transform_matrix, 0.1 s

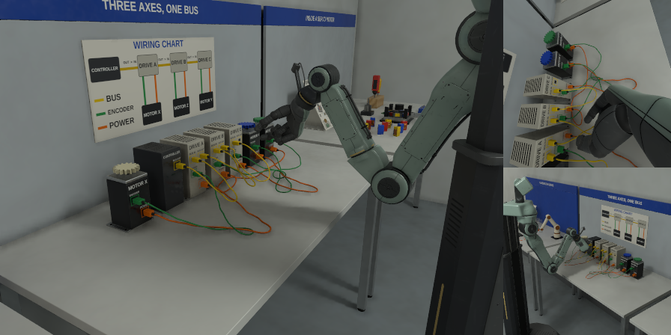R 407 465 221, 9 90 -43, 57 -40 -72, 16, tips 19 32 149, 20 81 150, 8 53 90, -14 48 80. Base. Camera -804 575 521, 94 -6 -32, -6 -100 0
matrix: 0.818 0.569 0.088 0.407 0.184 -0.403 0.897 0.465 0.546 -0.717 -0.434 0.221; gripper: 0.016; thumb: 0.019 0.032 0.149; index: 0.020 0.081 0.150; middle: 0.008 0.053 0.090; ring: -0.014 0.048 0.080
base: 0.000 0.000 0.000

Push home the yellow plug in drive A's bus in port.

matrix: 0.811 0.577 0.093 0.405 0.189 -0.410 0.892 0.469 0.553 -0.706 -0.442 0.222; gripper: 0.013; thumb: 0.019 0.034 0.149; index: 0.020 0.078 0.150
